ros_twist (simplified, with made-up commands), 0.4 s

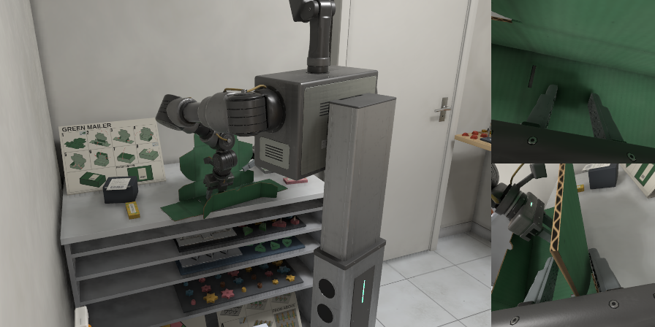R 531 -121 100, 16 90 -41, 98 -19 -2, 44. L 519 42 18, 47 -7 -88, -16 -99 0, 44. Base. Camera -751 968 728, 71 -61 -34, -66 -75 -1

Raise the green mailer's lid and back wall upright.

right_twist: {linear: {x: 0.033, y: -0.005, z: -0.061}, angular: {x: 0.01, y: -0.08, z: 0.04}}
right_gripper: {position: 0.000}
left_twist: {linear: {x: 0.001, y: -0.001, z: 0.000}, angular: {x: -0.01, y: 0.00, z: 0.00}}
left_gripper: {position: 0.044}
cmd_vel: {linear: {x: 0.000, y: 0.000}, angular: {z: 0.003}}
